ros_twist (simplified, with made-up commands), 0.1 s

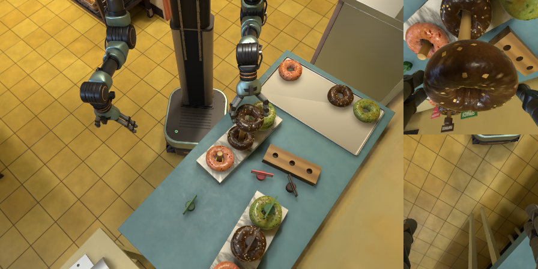R 499 -229 184, 0 0 -100, 0 100 0, 126, tips 0 -75 146, 12 74 147, -12 74 147. L 438 286 240, 52 14 -84, -26 97 0, 106, tips 0 63 145, 12 -60 147, -12 -60 147. Base. Camera 988 191 1190, -43 -7 -90, -10 99 -3

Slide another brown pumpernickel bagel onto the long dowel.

right_twist: {linear: {x: 0.000, y: -0.005, z: -0.001}, angular: {x: 0.00, y: 0.00, z: 0.00}}
right_gripper: {position: 0.126}
right_thumb: {thumb_x: 0.000, thumb_y: 0.000, thumb_z: 0.000}
right_index: {index_x: 0.000, index_y: 0.000, index_z: 0.000}
right_middle: {middle_x: 0.000, middle_y: 0.000, middle_z: 0.000}
left_twist: {linear: {x: 0.005, y: -0.028, z: -0.003}, angular: {x: 0.00, y: 0.00, z: -0.06}}
left_gripper: {position: 0.091}
left_thumb: {thumb_x: 0.000, thumb_y: 0.000, thumb_z: 0.000}
left_index: {index_x: 0.000, index_y: 0.000, index_z: 0.000}
left_middle: {middle_x: 0.000, middle_y: 0.000, middle_z: 0.000}
cmd_vel: {linear: {x: 0.000, y: 0.000}, angular: {z: 0.00}}
